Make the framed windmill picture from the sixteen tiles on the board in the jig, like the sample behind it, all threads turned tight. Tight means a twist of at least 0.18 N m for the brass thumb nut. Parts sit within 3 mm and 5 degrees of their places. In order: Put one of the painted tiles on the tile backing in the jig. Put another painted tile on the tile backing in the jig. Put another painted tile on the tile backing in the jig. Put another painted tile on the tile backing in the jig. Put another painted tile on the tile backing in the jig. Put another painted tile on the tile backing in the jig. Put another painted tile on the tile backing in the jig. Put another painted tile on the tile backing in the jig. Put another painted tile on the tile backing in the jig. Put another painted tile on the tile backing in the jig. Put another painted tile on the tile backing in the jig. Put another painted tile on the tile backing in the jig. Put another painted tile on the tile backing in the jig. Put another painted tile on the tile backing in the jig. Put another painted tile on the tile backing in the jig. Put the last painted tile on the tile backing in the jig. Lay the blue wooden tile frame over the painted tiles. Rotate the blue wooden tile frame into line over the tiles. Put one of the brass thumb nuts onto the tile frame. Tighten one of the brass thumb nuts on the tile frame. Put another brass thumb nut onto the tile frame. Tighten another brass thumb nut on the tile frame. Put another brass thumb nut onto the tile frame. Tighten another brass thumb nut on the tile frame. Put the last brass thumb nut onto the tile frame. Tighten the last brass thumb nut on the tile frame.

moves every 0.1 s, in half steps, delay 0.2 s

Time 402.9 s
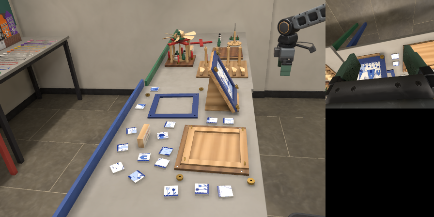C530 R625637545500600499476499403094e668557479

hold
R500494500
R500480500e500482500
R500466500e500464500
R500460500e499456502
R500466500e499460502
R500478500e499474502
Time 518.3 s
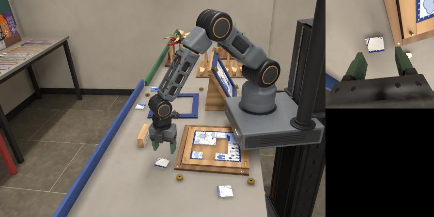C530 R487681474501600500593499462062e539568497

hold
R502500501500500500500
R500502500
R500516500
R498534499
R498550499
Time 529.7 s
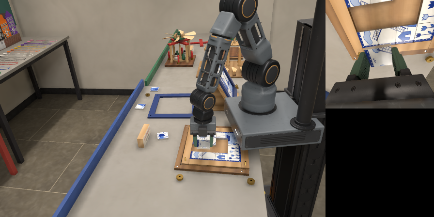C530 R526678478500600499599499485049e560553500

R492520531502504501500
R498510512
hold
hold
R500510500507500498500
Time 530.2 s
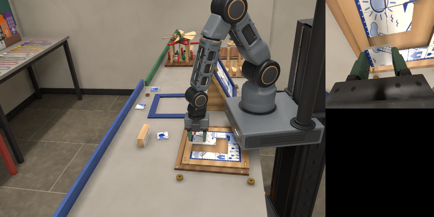C530 R523683492500600500598500480049e554555504

R502520501511500497500
R502528501511500497500
R502530501509500497500
R502528501507500498500
R500522500
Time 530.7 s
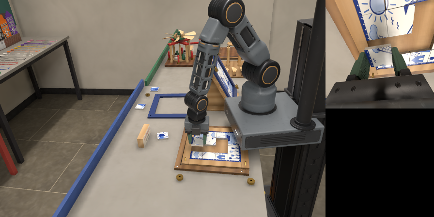C530 R523687492502600506598500480049e550558501

R500516500
R500512500
R497506497
R494502494
R496502494496500501500
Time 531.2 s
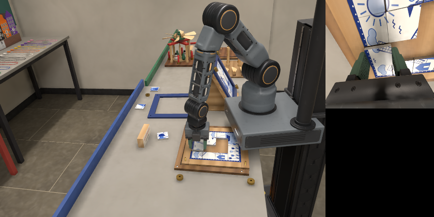C530 R523692492502600510598500480049e545562498

R499504497489500503500
R500504500486500504500
R499504504488500504500
R499504504493500502500
hold
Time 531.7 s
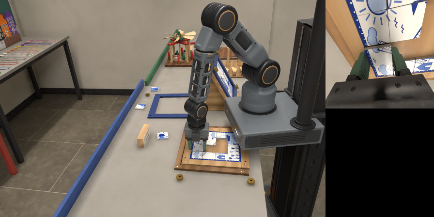C530 R522693491501600503598500480049e545562499

hold
hold
R500500500500500500513
hold
hold
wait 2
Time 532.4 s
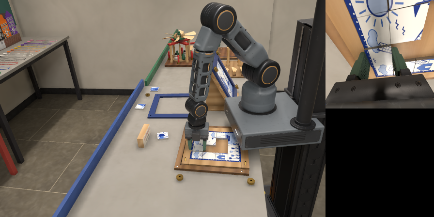C530 R522694491500600500598500480049e544563500

hold
hold
hold
R497472501500502500500
R494444506500506500500
R478428535500516500500
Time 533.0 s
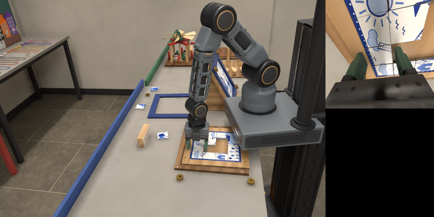C530 R522693491500600500598500480062e544563500

R456428568500528500500
R438452591500536500500
R429476605500540500500
R425494610500542500500
R425500612502544501500
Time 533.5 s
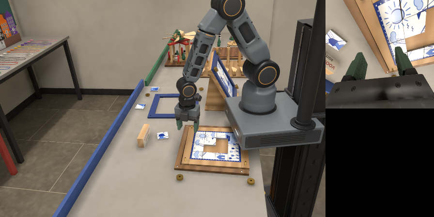C530 R512677506500600499591500459062e554554512

R427502613503548499500
R427502613503550499500
R425502612502550501500
R425502612502550501500
R425502610502552501500
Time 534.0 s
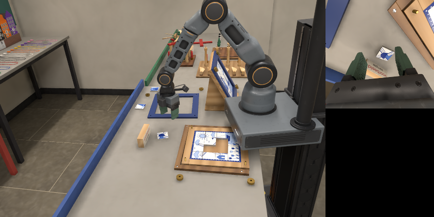C530 R492677536501600500566499424062e545559526

R425502612502552501500
R427502613501550503500
R427504611501550503500
R425506610500548500500
R425510610500546500500
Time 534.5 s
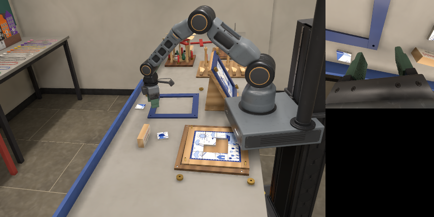C530 R473676566500600500524500403062e535572540

R433516600502542501500
R442522584502540501500
R459528560502536501500
R474528540501530503500
R487518519501518503500
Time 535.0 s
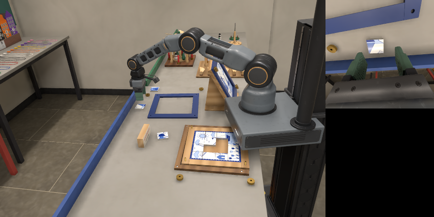C530 R455680591501600500485500401062e525596554

hold
R498502499
R498502499500500500500
hold
hold
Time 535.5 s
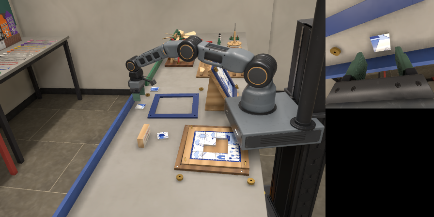C530 R453683595500600500474500403062e523606556

R501516498
R499534496
R499550496
R499556497
R498546499
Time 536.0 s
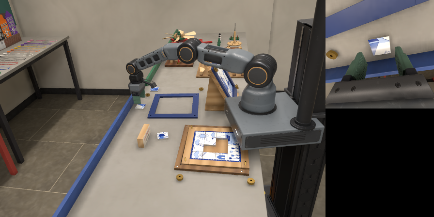C530 R453688594500600500474500403062e523608556

R500532500
R500514500
R500504500
hold
hold
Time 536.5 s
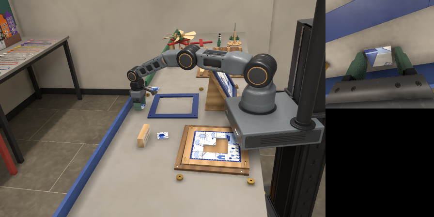C530 R452697594500600500474500403062e522616557

R500500500500500500493
hold
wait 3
R500500500500500500493
hold
R500500500500500500493
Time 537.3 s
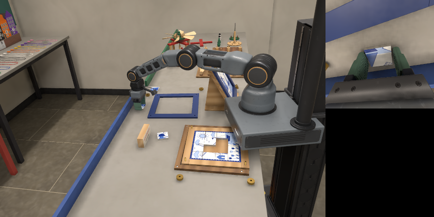C530 R452697594500600500474500403051e522616557

hold
R500500500500500500493
R500484500
R501456498500498500500
R501428479500494500500
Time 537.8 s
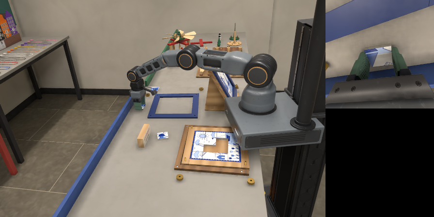C530 R453696594500600500474500403049e522616557

R503410448500490500500
R505418415500486500500
R508444387500484500500
R509472379499484497500
R507486384499484497500
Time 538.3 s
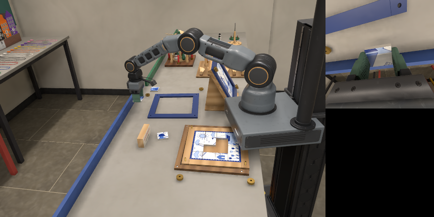C530 R453678581499600500482500402049e524596551

R506492405500484500500
R506496432500484500500
R503498461498488499500
hold
hold
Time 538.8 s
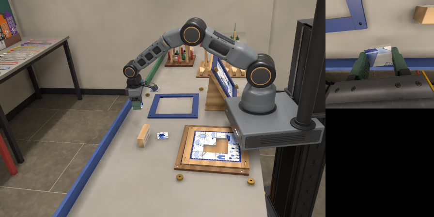C530 R455674556500600501497501400049e526582537

hold
R500500500 B496500500
B486500499
B472500497
B458500495
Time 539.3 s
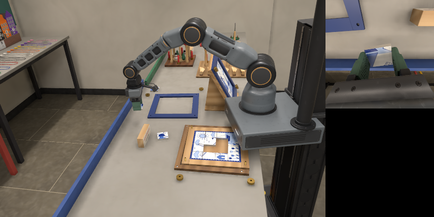C530 R456675555501600500498500400049e526582536

B448500493
B443501492
B442501492
B445500494
B453500497
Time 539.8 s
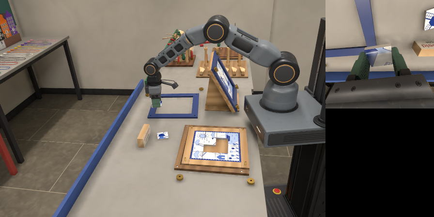C530 R482674559500600500496500400049e549582539

B464500496
B479500497
hold
hold
hold
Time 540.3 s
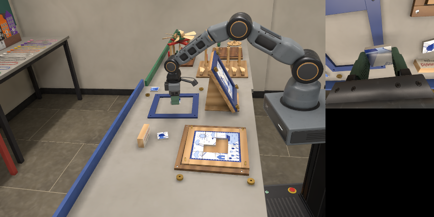C530 R503674561500600500494500400049e572582540

hold
R518500477500502500500
R537504451
R559504425500504500500
R573502406500506500500
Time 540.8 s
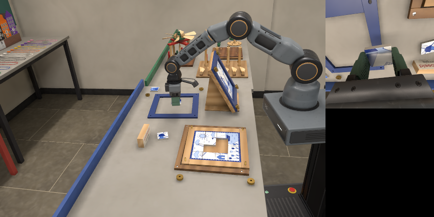C530 R504675558500600500493500400049e572581540

R578502398500506500500
R582502394498506499500
R582504394498506499500
R582504394498506499500
R582506394498506499500
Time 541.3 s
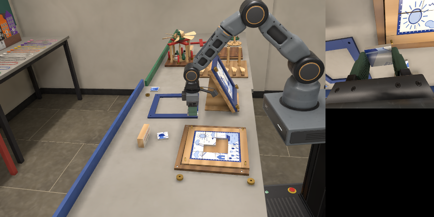C530 R524676532500600500488500401049e582566528

R581508396498506499500
R573516406501506498500
R563522420501506498500
R543526441498506499500
R527524463
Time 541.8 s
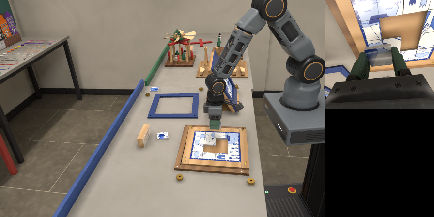C530 R545679506500600501483501402049e591559515

R512516483498502499500
hold
hold
hold
R499508497500500494500
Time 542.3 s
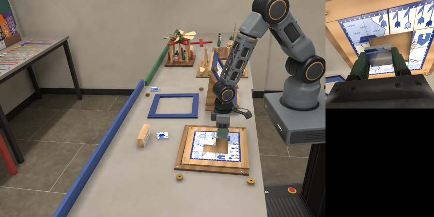C530 R550683499501600500480500402049e591560510

R500520494497500489500
R498528493497500489500
R497530495497500491500
R499526497498500493500
R500520500
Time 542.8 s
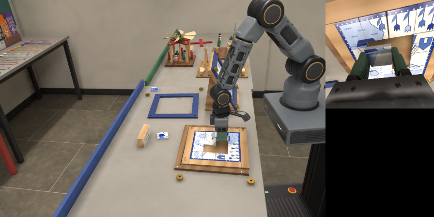C530 R550687498508600498480500402049e587563509

R500514500
R499512502
R496508505
R494502506
R496502505501500504500
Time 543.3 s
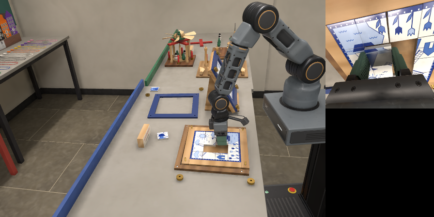C530 R550692498510599498480500402049e582567508

R499504502503500511500
R500506500504500514500
R502506501503500511500
R502502501502500507500
hold
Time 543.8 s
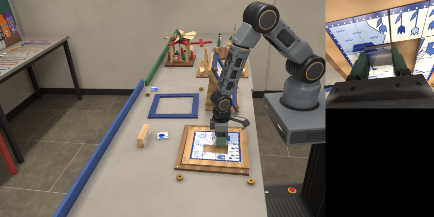C530 R550693499503600499480500402049e583567508

hold
R502500501
R502500501500500500513
hold
hold
hold
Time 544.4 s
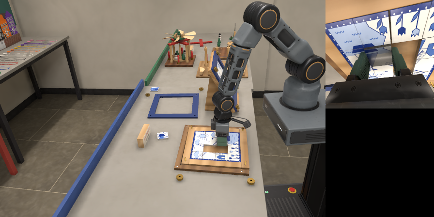C530 R550694499500600500481500402049e583566507

hold
hold
R497470501
R491442503500498500500
R460428514500494500500
R423432527500492500500
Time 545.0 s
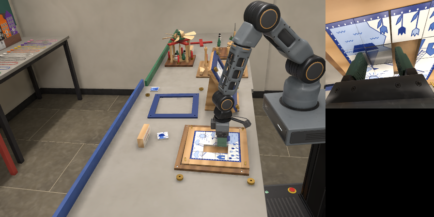C530 R550691499500600500480500402062e585565508

R393452536500490500500
R381478540500488500500
R374496542500486500500
R374500544502486501500
R374504544502486501500
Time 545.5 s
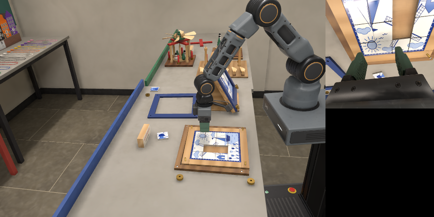C530 R529677506500600499489499401062e584564514

R377508541500486500500
R386516538500486500500
R403522533501486503500
R429526523501488503500
R457526515499492502500
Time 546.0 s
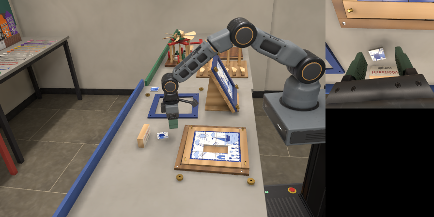C530 R496678517501600499502499400062e567585519

R479518506499494502500
hold
hold
hold
R500516500
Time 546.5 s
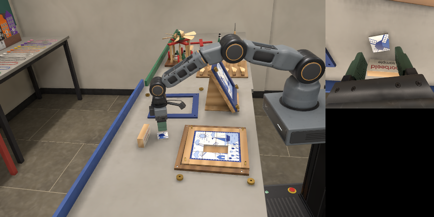C530 R485683521500600499509499400062e562598521

R498534499
R498550499
R500556500
R500548500
R500532500
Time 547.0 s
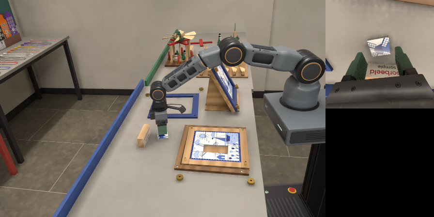C530 R485689521500600500509499400062e560602521

R500514500
hold
hold
R500500500500500500493
hold
hold
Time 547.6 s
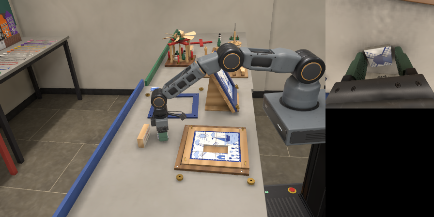C530 R485697521500600500509500400062e559607521

hold
R500500500500500500493
hold
R500500500500500500493
hold
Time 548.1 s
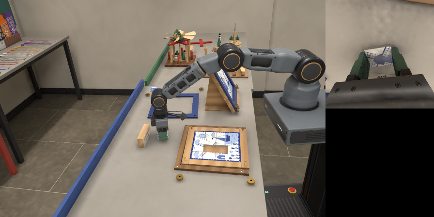C530 R485697521500600500509500400049e559607521

R500494500500500500493
R502466501500496500500
R508436494500486500500
R535416476500468500500
R570414454500450500500
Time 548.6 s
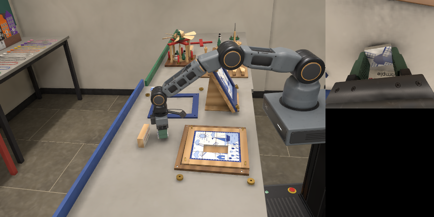C530 R485692521500600500512500401049e560604521

R599440436501438498500
R615472427501430498500
R621492420501426498500
R621500420501424498500
R613512426501426498500
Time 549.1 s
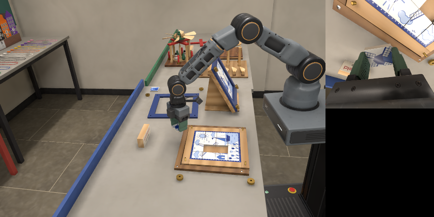C530 R508677506500600500560500420049e572577515

R599522436498428499500
R572526454498436499500
R546526471501448498500
R522518484501470498500
hold
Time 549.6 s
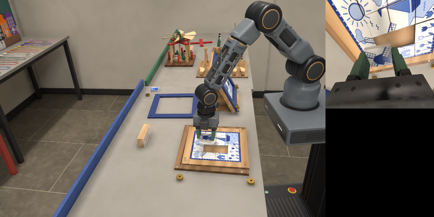C530 R533681490500600500596500471049e584566506

R502500501500498500500
hold
hold
R501508503504500499500
R503518503511500499500
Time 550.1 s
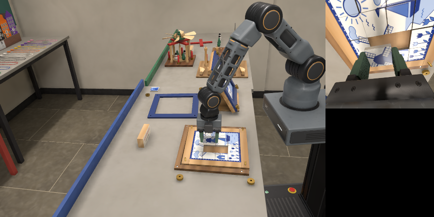C530 R535683488500600500598500480049e584566504

R504528501513500498500
R504530501511500497500
R501526503507500498500
R501522503
R500516500
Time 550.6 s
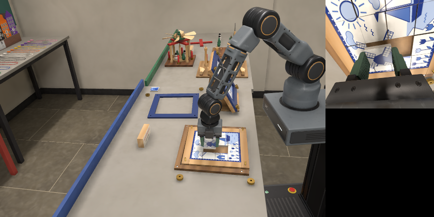C530 R535689489502600509598500480049e581570501

R500512500
R497506497
R494502494
R496502494496500501500
R499504497489500503500
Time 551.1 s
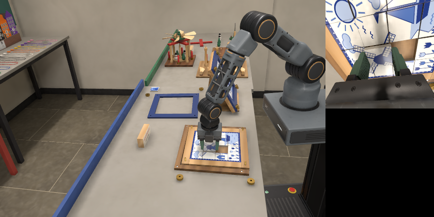C530 R535692489502600510598500480049e579573500

R499506502486500504500
R499506504489500503500
R501502503494500500500
hold
hold
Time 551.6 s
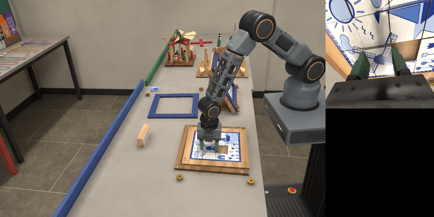C530 R535694489500600501598500480049e578573502

hold
R499500502500500500513
hold
R500500500
hold
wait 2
